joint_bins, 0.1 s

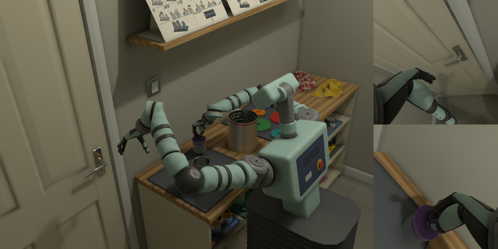R joints 102 45 -80 97 -146 88 -128, 593 -43 127, 2 -1 -100, 100 4 2, 8, tips 13 28 104, 20 49 106, 5 48 105. L joints 119 104 -74 100 123 -120 96, 473 466 365, 0 0 -100, -80 -61 0, 81, tips 13 10 103, 18 -89 104, 3 -90 105. Torso joints 186. Base. Camera -514 1194 1168, 60 -62 -50, -74 -66 -6

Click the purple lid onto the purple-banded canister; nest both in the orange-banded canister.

135 127 130 132 133 132 126 0 128 128 128 128 128 128 128 128 128 128 128 128 128 128 128 128 255 128 128 128 128 128 128 128 128 128 128 128 128 128
